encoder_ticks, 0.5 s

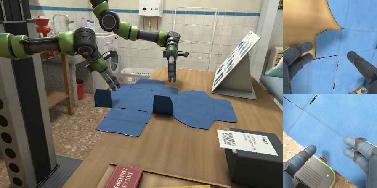R joints -21 -16 111 46 -84 58, 390 3 913, 42 31 -85, 65 -76 4, 47, tips 0 -33 146, 12 32 146, -12 31 146. L joints 16 25 56 71 -96 73, 621 188 919, 13 -52 -84, 2 -85 53, 60, tips 0 40 145, 12 -38 147, -12 -38 146. Torso joints 740. Base. Camera 715 -779 1206, -23 90 -37, 97 25 3
1809,1867,3317,2569,1095,2707,47,0,-33,146,12,32,146,-12,31,146,2227,2337,2686,2855,960,2876,60,0,40,145,12,-38,147,-12,-38,146,740,0,0,2048

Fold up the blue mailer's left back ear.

1808,1880,3223,2552,1115,2586,50,0,-34,146,12,33,146,-12,33,146,2214,2347,2624,2865,986,2831,60,0,39,145,12,-38,147,-12,-39,147,740,0,0,2048
